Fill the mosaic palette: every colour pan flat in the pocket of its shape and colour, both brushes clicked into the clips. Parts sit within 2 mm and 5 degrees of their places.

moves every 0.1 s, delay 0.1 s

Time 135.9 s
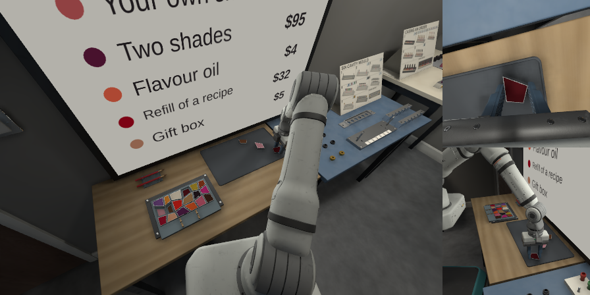C548 R577691419500600500533500406037e559566356

hold
R500495499
R500487500
R495480497500505500500
R485477491500512500500
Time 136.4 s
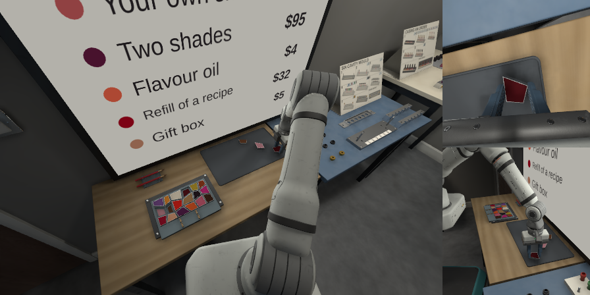C548 R577689419500600500533500406037e558565355

R468480483500522500500
R452487475500531500500
R441494469500537500500
R438498467500538500500
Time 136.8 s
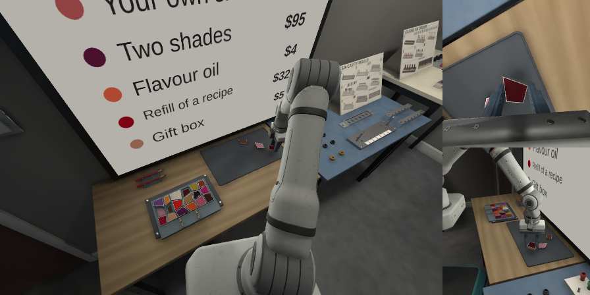C548 R566682413500600500506500400037e551555351

R438499467500539500500
R438500467500539501500
R438500467500539501500
R438499467499539501500
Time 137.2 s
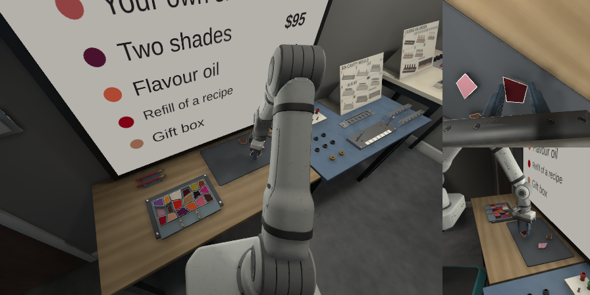C548 R541682400501600501454501411037e538547345

R438500467499539501500
R438500467500539501500
R437500467500539501500
R437499467500539501500
